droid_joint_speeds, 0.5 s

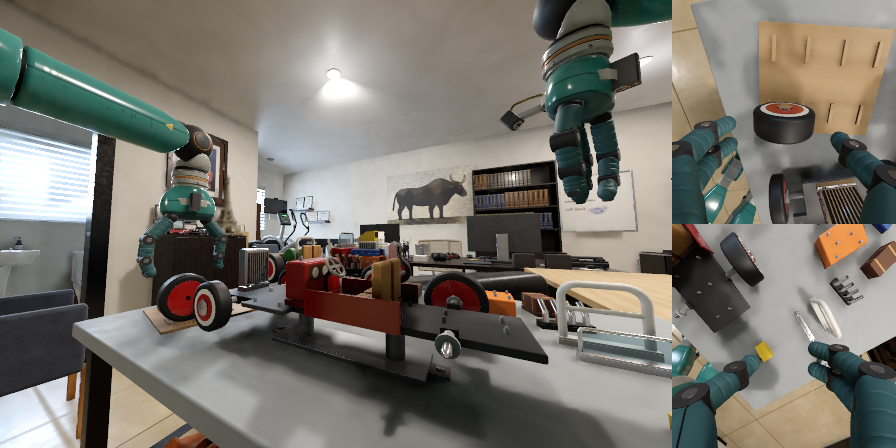R joints 126 105 -67 117 117 -106 115, 392 -348 216, 0 0 -100, 35 -94 0, 48, tips 0 -33 145, 12 32 147, -12 32 147. L joints 128 54 -92 63 -72 88 -16, 646 198 105, 0 0 -100, 63 -78 0, 94, tips 0 56 145, 12 -55 146, -12 -55 147. Torso joints 353. Base. Camera 178 -14 153, 99 -16 7, -16 -99 0

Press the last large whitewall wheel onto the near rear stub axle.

[0.00, 0.00, 0.00, 0.00, 0.00, 0.00, 0.00, 0.62, 0.000, 0.000, 0.000, 0.000, 0.000, 0.000, 0.000, 0.000, 0.000, -0.15, -0.02, -0.02, 0.07, -0.08, -0.17, 0.05, 0.25, 0.000, 0.000, 0.000, 0.000, 0.000, 0.000, 0.000, 0.000, 0.000, 0.000, 0.000, 0.000, 0.000]
